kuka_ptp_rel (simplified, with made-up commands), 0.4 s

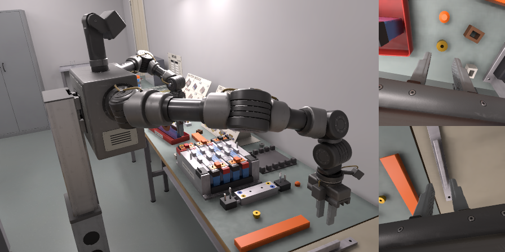R joints 103 60 -129 61 -68 19 -82, 495 -652 137, 0 0 -100, -10 -99 0, 28. L joints 98 40 -124 108 -61 -2 -31, 483 310 90, 0 0 -100, -11 -99 0, 38. Torso joints 840. Base. Camera -150 -1124 726, 41 84 -36, 88 -46 -8

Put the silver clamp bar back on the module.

R: PTP_REL {A1 -12.17, A2 -1.96, A3 4.60, A4 -5.04, A5 7.05, A6 -0.23, A7 0.14}
